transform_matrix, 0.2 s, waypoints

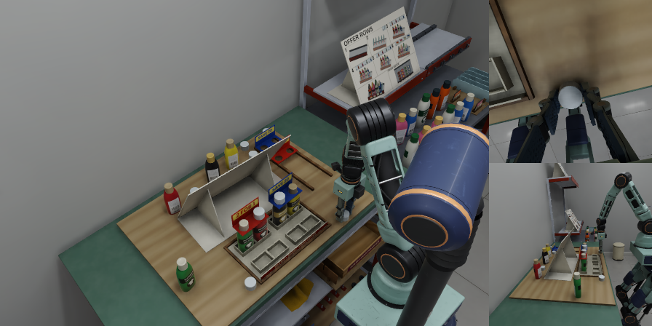R 338 -172 37, 0 0 -100, 1 -100 0, 36. Base. Camera -199 662 1239, 57 -43 -70, -65 -76 -6
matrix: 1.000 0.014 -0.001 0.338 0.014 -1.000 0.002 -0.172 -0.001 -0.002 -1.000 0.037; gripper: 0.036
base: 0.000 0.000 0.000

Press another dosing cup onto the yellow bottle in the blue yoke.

matrix: 1.000 0.014 -0.002 0.341 0.014 -1.000 0.002 -0.169 -0.001 -0.002 -1.000 0.054; gripper: 0.001
